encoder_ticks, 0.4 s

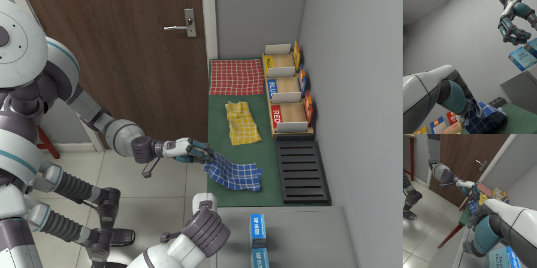R joints 78 59 -40 112 103 -83 -45, 613 -240 190, 1 0 -100, 0 100 0, 36, tips 21 30 153, 30 86 154, 6 86 155. L joints 24 23 -36 132 -59 -42 64, 613 42 110, 87 -8 -49, -49 4 -87, 0, tips 19 -46 154, 26 -63 155, 6 -60 154. Torso joints 424. Base. Camera 689 -649 1125, -8 62 -78, 100 3 -8
2936,2717,1591,3319,3217,1098,1535,36,21,30,153,30,86,154,6,86,155,2318,2312,1639,3548,1380,1565,2781,0,19,-46,154,26,-63,155,6,-60,154,424,0,0,2048

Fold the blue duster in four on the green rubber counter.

2935,2717,1591,3319,3217,1099,1534,36,21,30,153,30,86,154,6,86,155,2419,2328,1625,3595,1604,1424,2628,0,24,-74,143,29,-45,147,7,-53,150,425,0,0,2048
